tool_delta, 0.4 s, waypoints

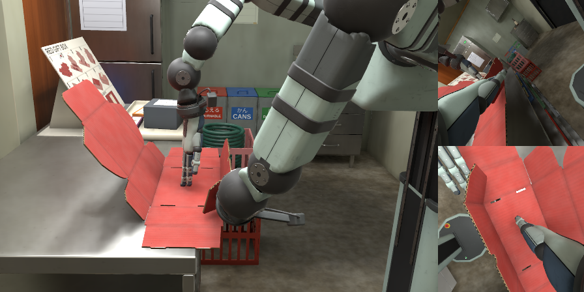R 4 328 908, 74 64 21, -62 77 -16, 27, tips 46 87 62, 22 121 82, 3 134 80, -15 122 82. L 40 392 688, -2 96 26, 8 26 -96, 24, tips 47 -87 62, 23 -121 81, 4 -127 88, -13 -121 83. Base. Camera 1244, 1 31 95, 100 -2 0

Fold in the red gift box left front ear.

R500504504506500499502t500500500i500500500m501505491r500499500 L463468509500503511499t500500500i499500499m500498497r498499499 B500501500
